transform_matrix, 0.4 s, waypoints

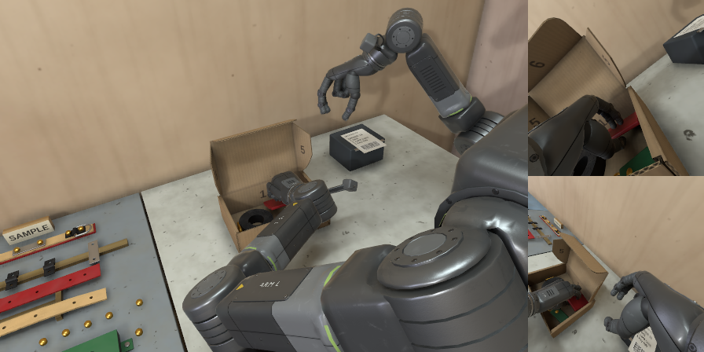R 501 -184 246, 1 27 -96, 99 13 5, 40, tips 15 19 124, 24 74 126, 6 74 125, -10 40 66, -21 39 60. L 542 -50 33, 41 -12 -90, -86 26 -43, 20, tips 15 -27 125, 25 -62 125, 7 -63 125, -10 -42 58, -22 -41 52. Base. Camera -44 433 658, 66 -48 -58, -63 -77 -10
right matrix: -0.143 0.990 0.014 0.501 0.953 0.134 0.270 -0.184 0.266 0.052 -0.963 0.246; gripper: 0.040; thumb: 0.015 0.019 0.124; index: 0.024 0.074 0.126; middle: 0.006 0.074 0.125; ring: -0.010 0.040 0.066; little: -0.021 0.039 0.060
left matrix: -0.284 -0.865 0.415 0.542 -0.959 0.256 -0.122 -0.050 0.000 -0.432 -0.902 0.033; gripper: 0.020; thumb: 0.015 -0.027 0.125; index: 0.025 -0.062 0.125; middle: 0.007 -0.063 0.125; ring: -0.010 -0.042 0.058; little: -0.022 -0.041 0.052
base: 0.000 0.000 0.000

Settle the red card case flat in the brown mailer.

right matrix: -0.141 0.990 0.014 0.501 0.955 0.132 0.267 -0.184 0.262 0.050 -0.964 0.246; thumb: 0.015 0.018 0.124; middle: 0.006 0.075 0.125; ring: -0.010 0.040 0.067
left matrix: -0.316 -0.908 0.277 0.532 -0.949 0.303 -0.090 -0.046 -0.002 -0.291 -0.957 0.028; gripper: 0.061; thumb: 0.015 -0.008 0.124; index: 0.024 -0.084 0.125; middle: 0.006 -0.083 0.124; ring: -0.010 -0.040 0.064; little: -0.021 -0.040 0.057
